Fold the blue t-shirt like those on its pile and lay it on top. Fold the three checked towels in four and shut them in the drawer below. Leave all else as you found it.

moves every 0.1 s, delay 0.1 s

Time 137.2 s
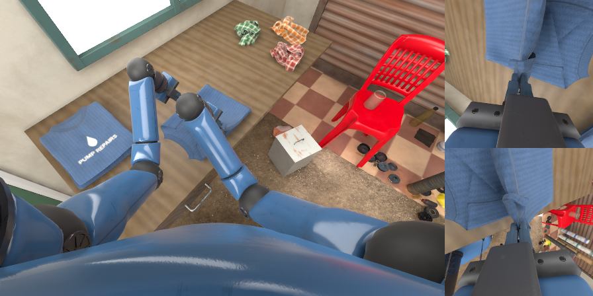C562 R497656357529589535557454568007e525639281 L457656392529589535442545432008e445638299

R490511492496500503500 L490511492496500503500
R490513491495501504500 L490513491495500504500
R489514491495501505500 L490515492495500504500
R490516492495500505500 L491516492495500504500
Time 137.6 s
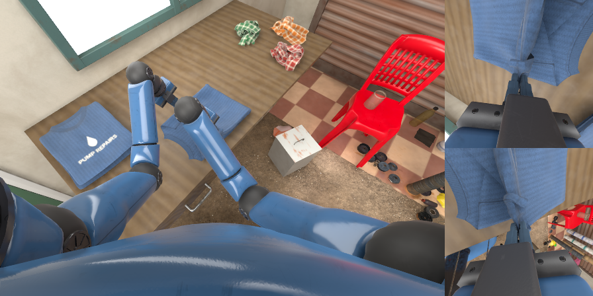C562 R493661354525592529560462570008e525639280 L453661388524593529440538429008e444638298

R491516492494500505500 L491516493494500505500
R492516493492500506500 L492516494493500506500
R493517494491500508500 L493516494491500508500
R493516495491500508500 L493516494490500508500
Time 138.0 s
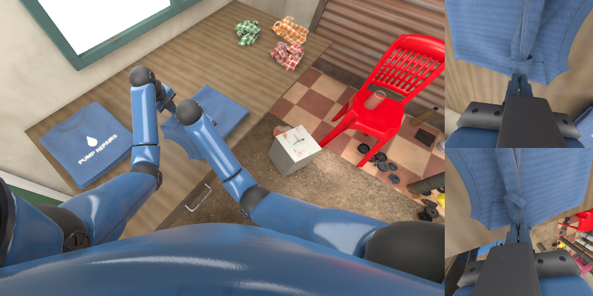C562 R489669351517597519563475574007e526640281 L449669386517597520438526426008e445638299

R494515495491500508500 L494515495491500508500
R495514495491500507500 L495514496492500508500
R496513496492500507500 L496513497493500507500
R496510497494500506500 L497511497494500505500
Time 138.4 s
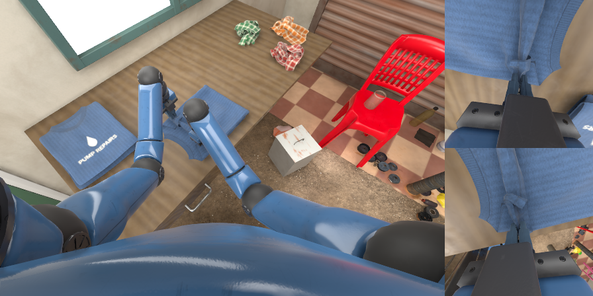C562 R486675348506600506565492576007e528639283 L446675383505600506436508424008e446635302

R498508498495500504500 L498508498495500504500
R499504499497500503500 L499504499497500503500
hold
hold
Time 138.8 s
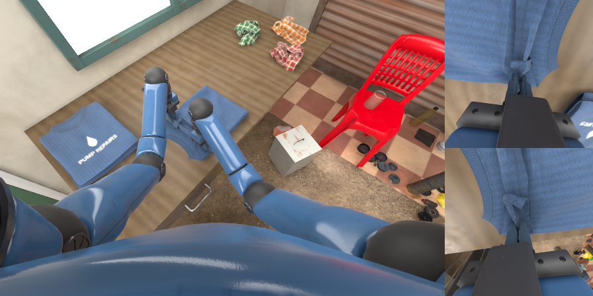C562 R485678348500600500565500576007e529639283 L446678383500600500435500424008e447634304

hold
hold
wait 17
R499501499500500500504 L499501499500500500504
R498501498500500500515 L499501498499500500515
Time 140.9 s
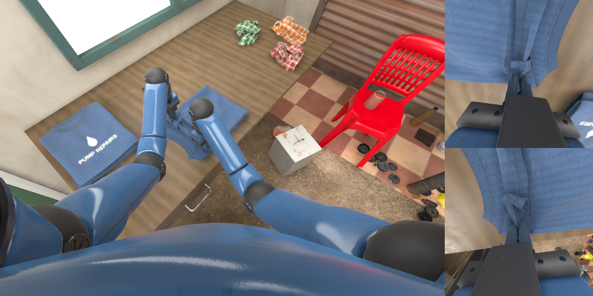C562 R485678348500600500565500576007e529639283 L446678383500600500435500424008e447634304

R498501498 L498501498
R499501498500500500526 L498501499500500500518
R499501498 L499501498
R498500498 L499500498
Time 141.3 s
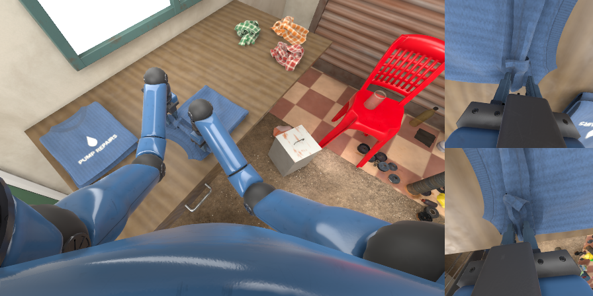C562 R485679347500600500565500576033e529639283 L445679382500600500435500424034e447635304

hold
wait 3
L500500499
R498500498 L498500498
R497500496 L497500496
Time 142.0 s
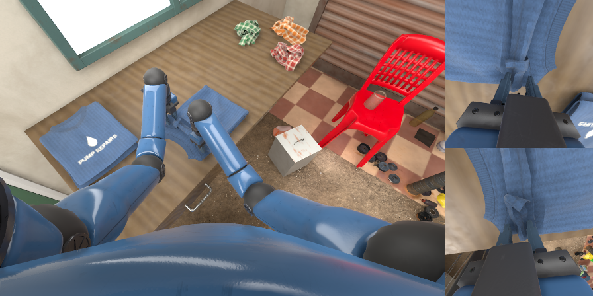C562 R484679347500600500565500576033e528640283 L445679382500600500435500424034e447635303

R495500494 L495500494
R494501492 L494500493
R494501491 L493500492
R493500491 L493501491
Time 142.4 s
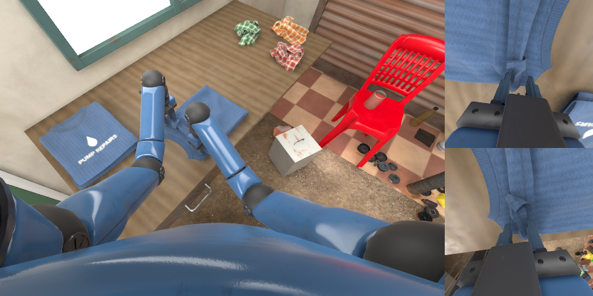C562 R482679344500600500565500576033e528640281 L442679379500600500435500424034e446637300

R492500491 L493501490
R491501490 L492500490
R491501489 L491501490
R491500489 L491501490
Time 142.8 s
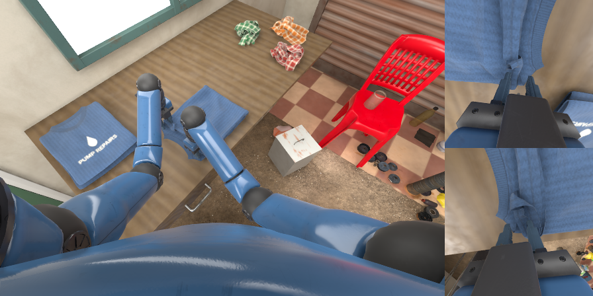C562 R478680340500600500565500576033e527641279 L439679375500600500435500424034e444639297

R492500490 L491501489
R492501490 L492501489
R492501490 L493500491
R493501491 L493500492
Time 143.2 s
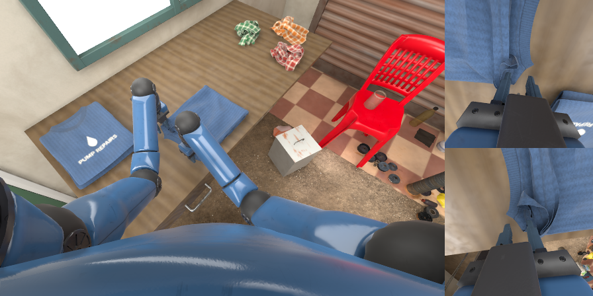C562 R475680335500600500565500576033e526641277 L435680371500600500435500424034e443641293

R494501493 L494501492
R495500494 L495501494
L497500497
hold
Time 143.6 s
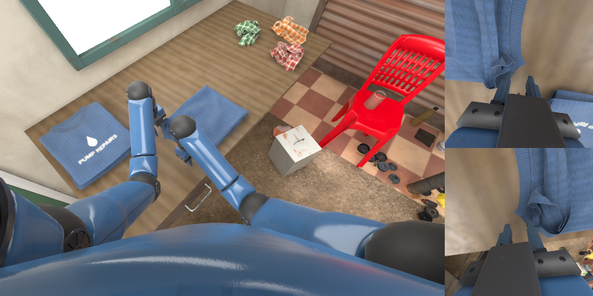C562 R472680332500600500565500576033e525641276 L433680368500600500435500424034e443642291

R500500500
hold
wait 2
R500494500502500501500 L500494501502500499500
R500487501504500502500 L500487502505500499500
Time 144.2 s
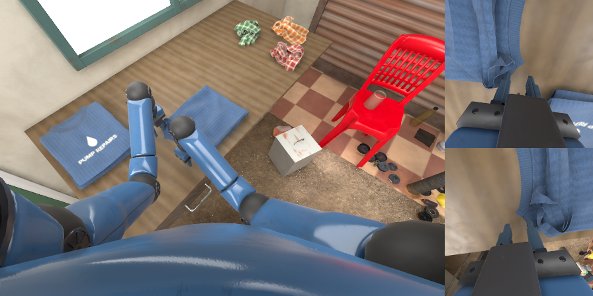C562 R472680332500600501565500576033e526642276 L433680368500600500435500424034e442642291

R501483501505500503500 L500483502507500499500
R501482501507500503500 L500482502507500498500
R501482502508500504500 L501481503508500498500
R501483504508500504503 L503482505509500498500
